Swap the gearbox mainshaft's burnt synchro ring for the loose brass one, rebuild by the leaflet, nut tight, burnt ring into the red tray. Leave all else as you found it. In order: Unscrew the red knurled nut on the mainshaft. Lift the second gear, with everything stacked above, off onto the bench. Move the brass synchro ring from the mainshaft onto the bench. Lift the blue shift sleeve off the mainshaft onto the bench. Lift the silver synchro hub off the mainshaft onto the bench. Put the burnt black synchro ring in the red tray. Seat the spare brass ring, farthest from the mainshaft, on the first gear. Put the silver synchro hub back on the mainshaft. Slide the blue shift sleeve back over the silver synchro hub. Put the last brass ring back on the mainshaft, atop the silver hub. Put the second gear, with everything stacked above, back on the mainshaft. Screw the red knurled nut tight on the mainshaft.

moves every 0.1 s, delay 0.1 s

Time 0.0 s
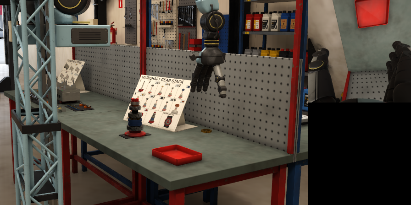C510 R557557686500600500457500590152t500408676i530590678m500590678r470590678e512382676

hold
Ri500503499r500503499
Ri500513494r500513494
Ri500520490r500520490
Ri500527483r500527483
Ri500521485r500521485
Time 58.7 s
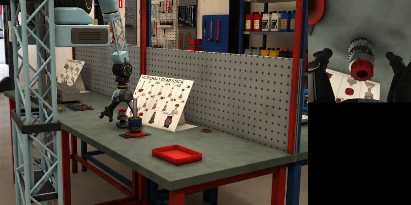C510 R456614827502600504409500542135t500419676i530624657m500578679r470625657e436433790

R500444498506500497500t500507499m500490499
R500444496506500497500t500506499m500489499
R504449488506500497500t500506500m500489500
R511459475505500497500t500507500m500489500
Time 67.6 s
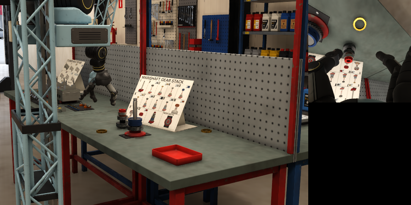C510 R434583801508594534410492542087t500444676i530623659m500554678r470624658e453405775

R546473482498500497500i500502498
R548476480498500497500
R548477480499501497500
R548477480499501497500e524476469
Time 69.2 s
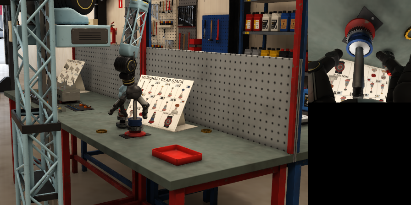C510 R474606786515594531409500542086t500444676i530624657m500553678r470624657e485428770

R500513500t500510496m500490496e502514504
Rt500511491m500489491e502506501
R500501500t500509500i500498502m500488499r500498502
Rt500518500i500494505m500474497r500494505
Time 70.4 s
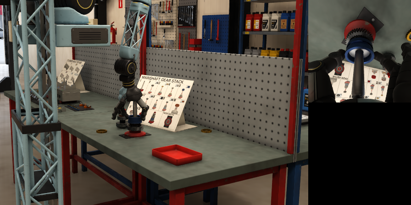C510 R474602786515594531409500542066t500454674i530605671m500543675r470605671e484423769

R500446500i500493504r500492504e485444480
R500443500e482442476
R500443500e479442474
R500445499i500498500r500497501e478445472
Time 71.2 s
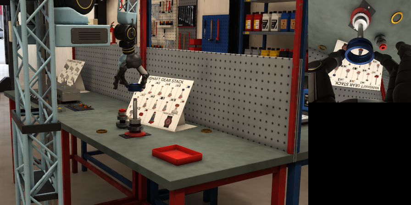C510 R475563783515594531409500542066t500454674i530597676m500543675r470595676e472384749

R517517471500495501500
R520529466500494501500
R521533463500493501500
R522534462500493501500
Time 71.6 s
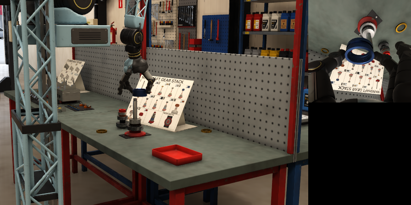C510 R483573770511594532406500534066t500454674i530596676m500543675r470595676e490394744

R522534461501493501500
R521536462501493501500e553541474
R519538465500493501500
R516542471500493501500
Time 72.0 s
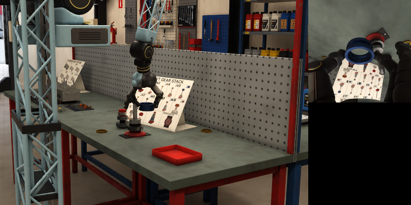C510 R492589755506594533403498524066t500454674i530596676m500543675r470595676e511411736

R511547481500493501500
R506551490500493501500
R503552496500493501500e520556500
R500546498500494501500
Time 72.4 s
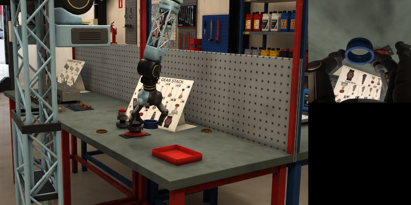C510 R495610750501594534401497513066t500454674i530596676m500543675r470595676e523433734

R500535499500496501500
R500524499500497500500t500518496m500473493
R500516500t500502500m500497500
R500509500t500500501m500500501
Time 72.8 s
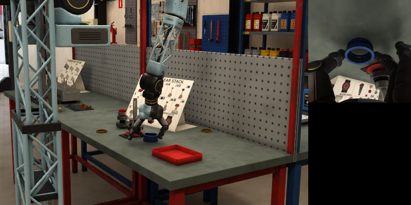C510 R495623749499594534400496508067t500454674i530596676m500544676r470595676e525446735

R500502500t500499502m500500502
Rm500499502
R500498500t500499501m500499501
R500498500t500496501m500503501
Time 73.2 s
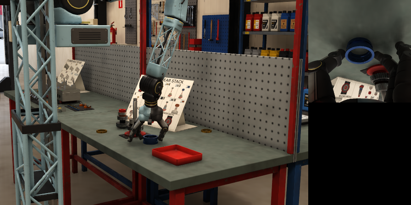C510 R495623749499594534400496508071t500452676i530596676m500546678r470595676e525447735

Rt500493500i500514492m500506500r500514493
Rt500485500i500529481m500504500r500530481
Rt500498500i500522486m500486498r500523485
Rt500487500i500515488m500502500r500515488
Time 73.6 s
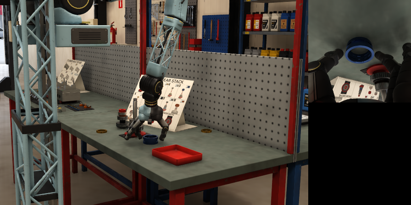C510 R495623750499594534400496508082t500442676i530619662m500547678r470619662e525446735

Rt500494500m500505500
Rt500503499m500509500
R500496500
R500490500
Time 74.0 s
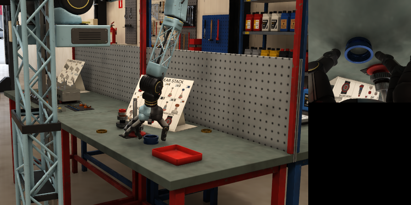C510 R495622750499594534400496509088t500441676i530625657m500552678r470624657e525446735

R500480500501501500500t500503500
R500471500501503499500e498472492
R499460499502505499500e495462491
R498451500503507499500e491454490
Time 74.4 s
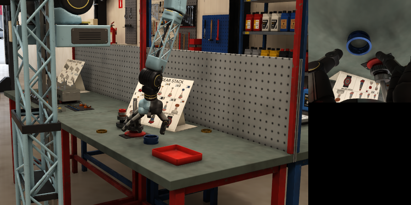C510 R495611749501594535401497513086t500444676i530625657m500553678r470624657e524434733

R495448507503508498500e485451494
R490450516503508498500m500499500e478453502
R485456527504508498500t500504500m500496500
R480463535504508498500t500505500m500495500
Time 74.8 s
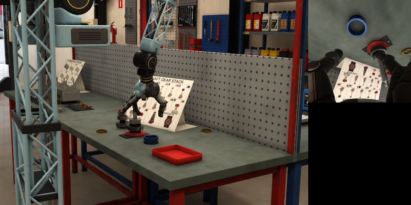C510 R492592754507592539403498522085t500444676i530625657m500553678r470624657e518419732

R478467540503508498500t500505500m500495500
R476469541503508498500t500505500m500495498
R477469541504508498500t500503499m500499500e459472523
R477470539504507498500t500509499i500497503m500487499r500497503e459472520
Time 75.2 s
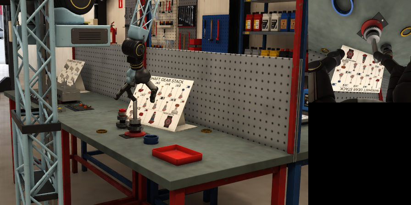C510 R483578770514590542406499534073t500450676i530625657m500546677r470624657e502405742

R479477535503506498500t500501500i500500501m500499499r500501500e463479519
R482488530502505498500t500503500m500496499r500500501e470490520
R488507522501503499500t500499498m500505499r500501499e486509521
R494526512e501529523
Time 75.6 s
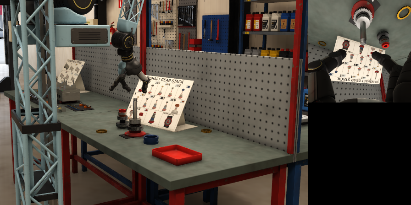C510 R474571785520588544409500542065t500454675i530624658m500542676r470624658e486398752

R498542505t500499499i500501499e512547524
R500551501e517557523
R500555500e518562521
R500555499i500502498e516562518
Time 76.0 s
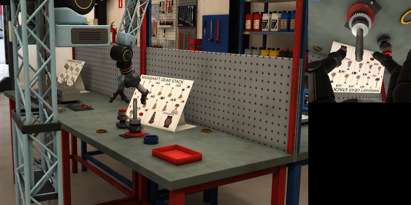C510 R474591786521588544409500542069t500453674i530623659m500545676r470625657e492420762

R500549499e511556514
R500540499m500499500e509545509
R500529499t500504494i500502498m500496494
R500519499t500507489m500492489
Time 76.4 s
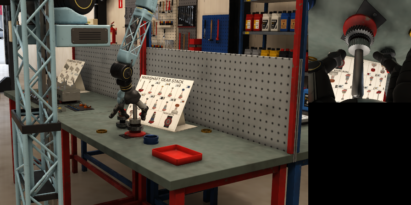C510 R474609786521588544409500542066t500454673i530623659m500543674r470625657e495439767

R500510499t500509485m500491486
R499504500t500510489m500491490
Rt500510498i500502498m500495502r500498502
Rt500511504i500499501m500482500r500494505
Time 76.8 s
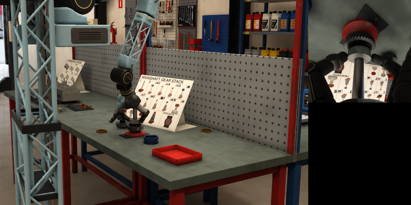C510 R474612786520588544409500542053t500461661i530622660m500537663r470625657e496442767

Rt500520501i500495504m500468492r500493506
Rt500522498i500492506m500465487r500492506
Rt500523493i500491506m500466482r500492506
R500497501t500524489i500492506r500492506
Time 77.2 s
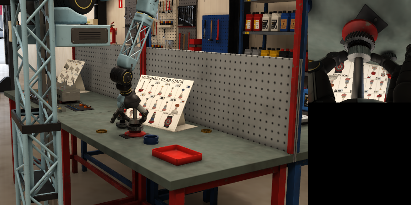C510 R474611786521588544409500542050t500461667i530613666m500534666r470615664e495441767

R500491501i500492505r500492505
R500479501t500525488i500492505m500468483r500492505
R500464500r500492505e497463490
R500453500i500494503r500492505e494451486
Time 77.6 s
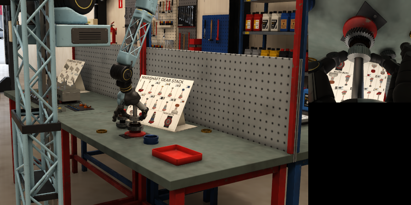C510 R474604786521588544409500542050t500461666i530604672m500534665r470606671e494433766

R500447500i500495503r500492504e490443483
R500444500i500495502e485440481
R500444500t500524490i500496502r500496502e482439478
R500444500i500497501r500496501e479440475
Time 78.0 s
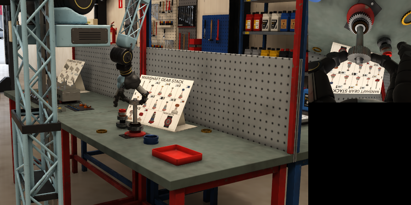C510 R474582786520587544409500542050t500461666i530598675m500534665r470598675e489409758

R502446499i500496501r500497501e479442471
R509456497e487453470
R519470494
R532487491
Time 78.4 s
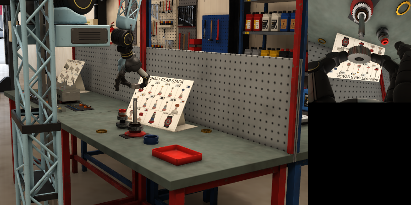C510 R477564785521588544409500542050t500461666i530594676m500535665r470595676e484390746

R542501488
R548510486
R550513485501500501500
R550513485e540515467
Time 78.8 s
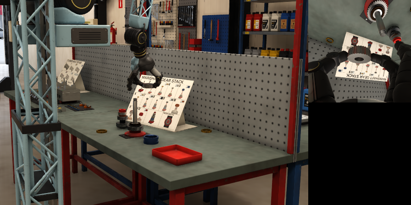C510 R496567780520588544409500542050t500461665i530594676m500534665r470595676e497392736

R551513484e537515466
R550513484e534515467
R550512485
R549514485
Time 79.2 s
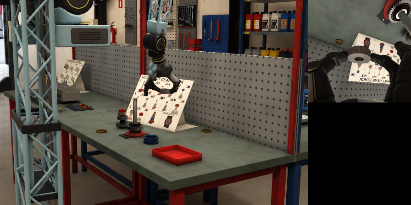C510 R515572774520588544409499542050t500461665i530594676m500534665r470595676e508397725

R548517486501501501500
R538526488
R527536492
R513545496500500500500e524545498
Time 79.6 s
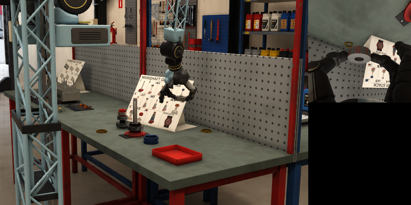C510 R534584769519587545410498543050t500461665i530594676m500534665r470595676e523410713

R504550499e521550505
R500552499e517552510
R499553499501500500500e514553511
R499552500e512552509
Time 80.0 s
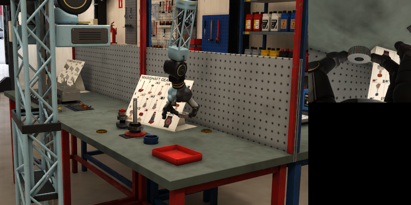C510 R535606769518587545409497542050t500461665i530594676m500534665r470595676e531432715

R499550500500500500500e510550506
R499541499t500524490m500468485e507542504
R499531499t500522492m500469486e504531503
R500520500t500511496m500484495e501520505
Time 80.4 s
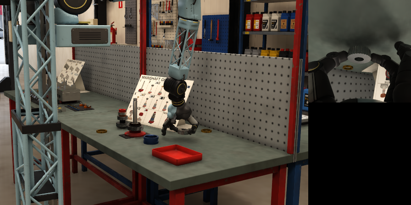C510 R535624769518587545409497542050t500461666i530594676m500534665r470595676e535450717

R499514500t500500501m500499500
R499510499t500500501m500500501
R498506499m500500502
R497502500t500501501i500495503m500500503
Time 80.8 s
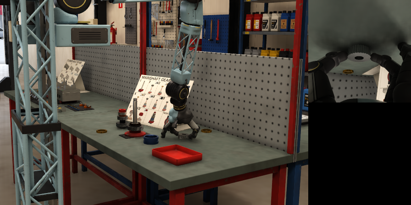C510 R536626769515588546410493543054t500459667i530600673m500536666r470595676e536453713

R497499501t500499503i500496502m500501504r500502499
Rt500494508i500499501m500505509r500506497
Rt500494507i500506497m500506508r500517491
R499501500t500496504i500515492m500505504r500520488
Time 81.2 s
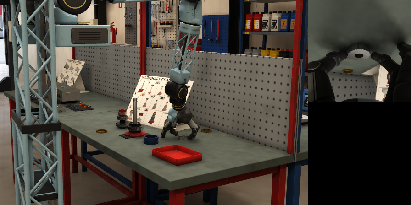C510 R536625769516587546410495542062t500456672i530600674m500541674r470599674e536452715

R499502500t500496501i500524484r500519487
Rt500499498i500519486m500500498r500513491
R500498500t500496500i500510492m500502501r500508494
R500491499t500496500m500502501r500504496
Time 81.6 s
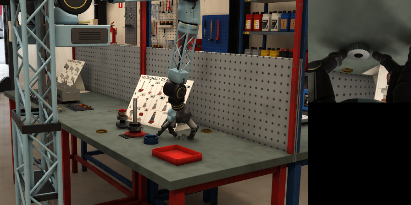C510 R535625769518587545409497542066t500455673i530623658m500544675r470622659e534451718

R499480500t500497501i500501499r500502498
R499470500t500499501
R500459500
R500450500e491451491
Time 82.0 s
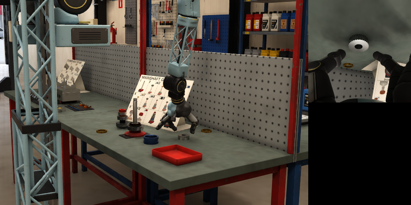C510 R535614769518587545409497542070t500452674i530624657m500545676r470624657e532440718

R500445500e488446489
R500444500t500501500e485445489
R498445501t500504494m500496494e482446491
R494447503499500499500t500505493m500495493e479448493
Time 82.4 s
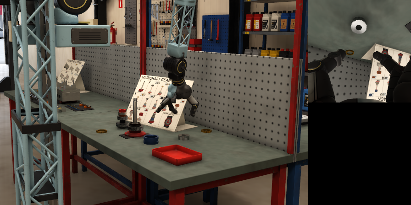C510 R535590769519587545410497543067t500453673i530624657m500544675r470624657e526417714

R482455506t500504493m500496493e476457502
R467466510t500504493m500496493e473466516
R455478514t500503494
R450484516t500502496m500500499
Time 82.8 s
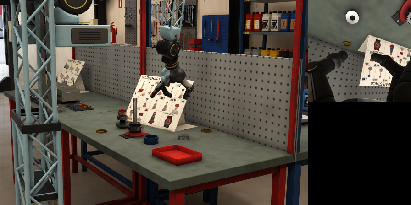C510 R523575772519587545410498543054t500460664i530624657m500537665r470624657e515401719

R447487516t500500503i500499501m500497500r500499501
R447487515500500499500t500498502i500501500m500500499r500501500
R447488515t500500501m500499499
R447488515t500503499i500497502m500495498r500497503e465488532
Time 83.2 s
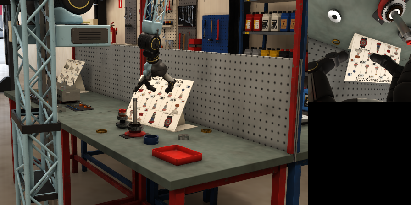C510 R501570779520587545410499543053t500460664i530625656m500536665r470625656e501395734

R448489515t500501498i500499500m500501500r500499500e464489530
R449489515499500499500t500500498i500502498m500502500e462490529
R455498514i500503497r500503497e469499529
R465511510e482513529
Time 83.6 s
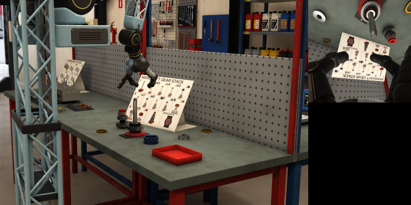C510 R482566784521587544410500543052t500461662i530620661m500536664r470620661e490392743

R479528506i500503497
R491542503i500503497
R497551501i500506495r500505496
R499554500e520560522
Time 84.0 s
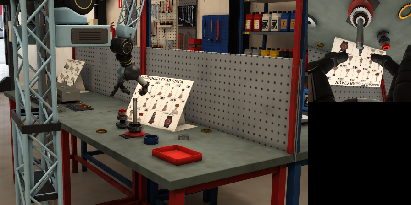C510 R474579786521588544410500543053t500461662i530618663m500537664r470622660e487403756

R500555499i500505496r500502498e520562518
R501555499i500503497e517563515
R500551499
R499542499
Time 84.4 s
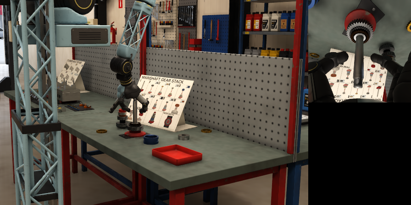C510 R474605786521588544410500543053t500461662i530624658m500537664r470625657e495435766

R500530499
R501520499
R501512499
hold
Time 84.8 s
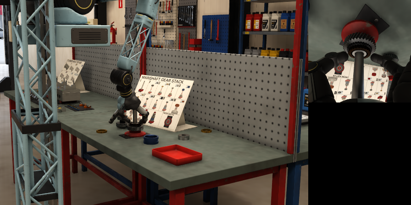C510 R474615786521587544410500543053t500461662i530625657m500537664r470625657e496445768

R499500500
Rt500501500m500498500
Rt500504499i500497503m500494499r500496503
Rt500507498i500493506m500490497r500493506
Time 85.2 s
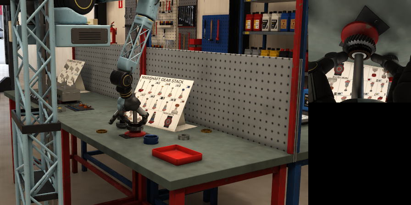C510 R474615786521587544410500543052t500461662i530625657m500536664r470624658e496445768

Rt500508498i500493506m500489497r500493506
Ri500492506r500492506
Ri500492506r500492506
Ri500492506r500492506
